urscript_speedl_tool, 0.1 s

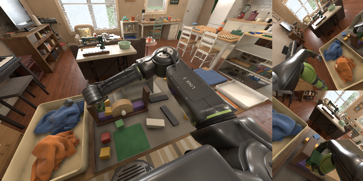R -208 452 322, 1 100 0, -34 1 94, 40, tips 15 18 124, 24 72 125, 6 72 126, -10 42 56, -22 42 51. L -481 189 36, 0 100 0, 34 0 -94, 96, tips 15 12 123, 23 -106 124, 6 -106 125, -10 -40 66, -21 -39 60. Base. Head -20 45. Camera 1385, 0 71 71, 100 0 0

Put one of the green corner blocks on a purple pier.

speedl(in_tool([0.013, 0.002, 0.012, -0.05, 0.01, -0.01]), a=5) # right
rq_move(189) # right
set_thumb([0.000, 0.000, 0.000]) # right
set_index([0.000, 0.000, 0.000]) # right
set_middle([0.000, 0.000, 0.000]) # right
set_ring([0.000, 0.000, 0.000]) # right
set_little([0.000, 0.000, 0.000]) # right
speedl(in_tool([0.000, 0.000, 0.000, 0.00, 0.00, 0.00]), a=5) # left
rq_move(0) # left
set_thumb([0.000, 0.000, 0.000]) # left
set_index([0.000, 0.000, 0.000]) # left
set_middle([0.000, 0.000, 0.000]) # left
set_ring([0.000, 0.000, 0.000]) # left
set_little([0.000, 0.000, 0.000]) # left
set_base([0.000, 0.000, 0.00])
set_head([0.00, 0.00])
